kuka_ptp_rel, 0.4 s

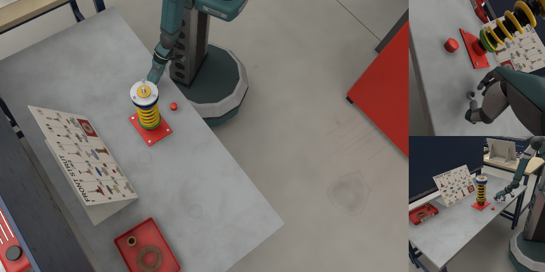R joints 106 43 127 -28 -19, -71 -454 14, -21 1 -98, -2 -100 0, 18, tips 16 24 106, 17 70 108, 6 44 75. Torso joints 576. Base. Camera 399 -1130 1372, -11 37 -92, 91 41 6

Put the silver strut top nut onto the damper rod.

PTP_REL {A1 -0.09, A2 2.15, A3 -0.78, A4 -1.37, A5 0.07}
GRIP(18.6)
